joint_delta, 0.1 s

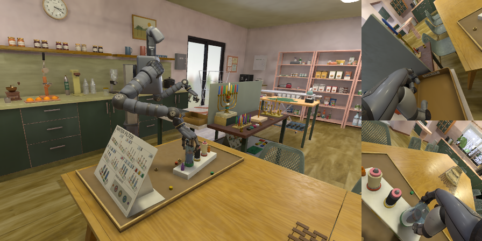R joints -51 34 39 115 35 -49 26, 264 -550 913, -1 0 -100, 84 -54 0, 49, tips 15 15 124, 23 80 126, 6 79 126, -10 40 66, -21 39 60. L joints 4 32 11 117 51 -88 -21, 460 320 1018, 0 0 -100, -86 51 0, 28, tips 16 -17 107, 16 -77 108, 6 -44 74, -10 -41 66, -21 -39 59. Torso joints 838. Base. Camera 55 -1550 1361, 14 95 -27, 99 -14 3

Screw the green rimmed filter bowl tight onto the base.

R498500502498508503496498t500499500i501500500m500500499r500500500l500500500 L500500501500500500499499t500500500i500501500m500500500r500500499l500500500
